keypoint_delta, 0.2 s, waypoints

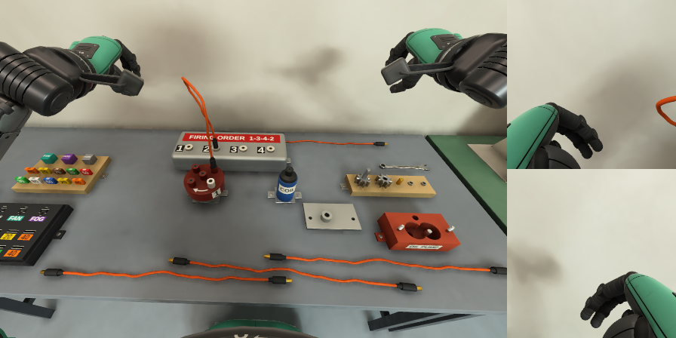R 288 184 422, 15 80 58, 3 -59 81, 23, tips 15 28 124, 24 66 125, 6 66 125, -10 40 66, -22 39 60. L -260 198 435, -9 79 61, -1 61 -79, 23, tips 15 -27 125, 24 -65 125, 6 -66 126, -10 -40 66, -22 -39 59. Base. Camera 531, 0 74 68, 100 0 0

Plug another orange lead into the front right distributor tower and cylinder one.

R504501500497502497497497505t500501500i500501500m500500500r500500500l500500500 L504500501499503496499498504t500500500i500500500m500500500r500501500l501500499 B507408499
